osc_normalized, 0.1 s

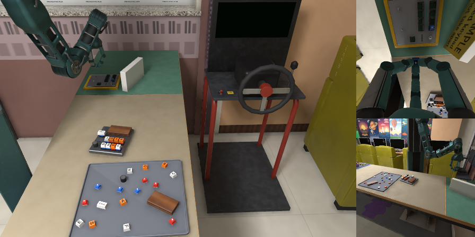R 369 255 942, 0 -1 -100, 36 -93 0, 5, tips 0 -14 152, 12 7 152, -4 2 151. Base. Camera -61 -949 1495, 50 64 -58, 79 -62 1

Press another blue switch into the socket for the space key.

[0.018, 0.049, 0.004, -0.001, -0.004, 0.023, 1.00, 0.000, 0.000, 0.000, 0.000, 0.000, 0.000, 0.000, 0.000, 0.000, 0.000, 0.000, 0.000]
